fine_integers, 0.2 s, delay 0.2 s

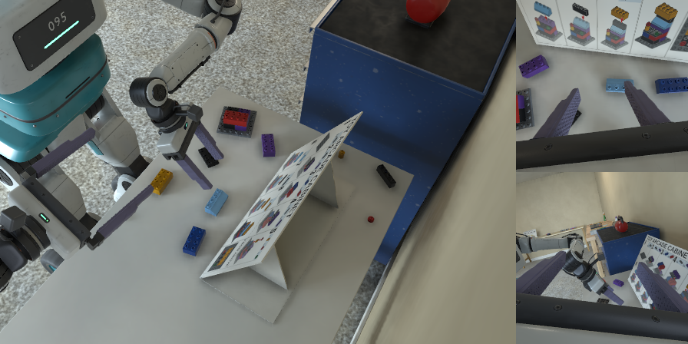R 456 -198 1127, 11 99 -7, 92 -13 -37, 128. L 481 37 848, 47 13 -87, 27 -96 -1, 80. Base. Camera 893 -520 1824, -26 51 -82, 86 50 4
45608,-19834,112667,-14873,-8984,-9834,12800,48115,3665,84753,-29460,-3967,-7604,7953,0,0,0

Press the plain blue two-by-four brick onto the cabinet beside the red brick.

45611,-19842,112713,-14866,-8983,-9833,12800,50600,-5010,83869,-29680,-3393,-7694,8767,1,1,0
